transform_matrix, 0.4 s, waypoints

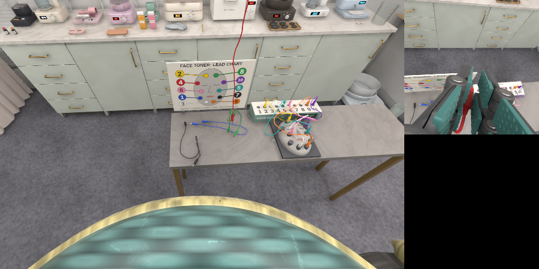R 733 -134 710, 62 -18 -76, -28 -96 0, 11. Base. Camera 116 1 809, 60 0 -80, 0 -100 0
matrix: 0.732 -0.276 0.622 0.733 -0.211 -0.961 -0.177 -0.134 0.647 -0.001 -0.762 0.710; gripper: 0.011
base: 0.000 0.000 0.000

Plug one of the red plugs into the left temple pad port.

matrix: 0.740 -0.274 0.615 0.739 -0.211 -0.962 -0.175 -0.136 0.639 -0.001 -0.769 0.673; gripper: 0.002
